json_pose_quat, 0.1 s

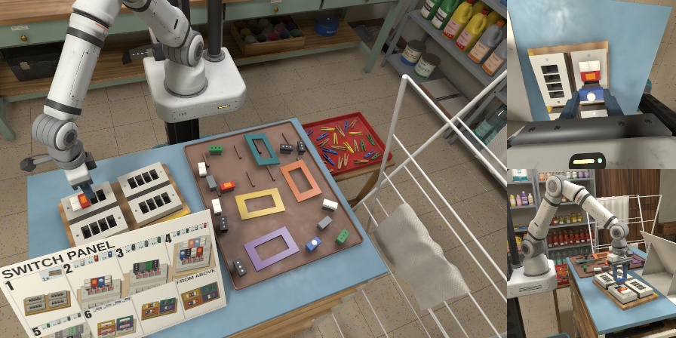R 462 -369 965, 0 0 -100, -98 -18 0, 44. Base. Camera 1052 -190 1779, -51 28 -81, 35 93 10
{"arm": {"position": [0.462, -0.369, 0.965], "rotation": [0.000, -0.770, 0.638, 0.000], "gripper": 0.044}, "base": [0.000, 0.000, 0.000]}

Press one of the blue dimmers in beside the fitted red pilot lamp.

{"arm": {"position": [0.462, -0.369, 0.962], "rotation": [0.001, -0.770, 0.638, 0.001], "gripper": 0.035}}
